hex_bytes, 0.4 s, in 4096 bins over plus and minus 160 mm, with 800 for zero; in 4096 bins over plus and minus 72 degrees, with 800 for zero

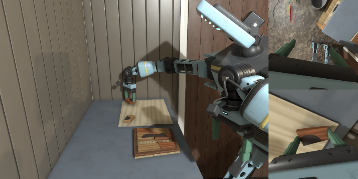R -53 499 1440, 0 100 0, -57 0 82, 90. L 267 342 533, 0 100 0, -29 0 96, 110. Base. Camera 545, -1 28 96, 100 4 0

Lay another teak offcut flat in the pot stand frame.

9944C365F7FA80478746F800800800800800800000800800800
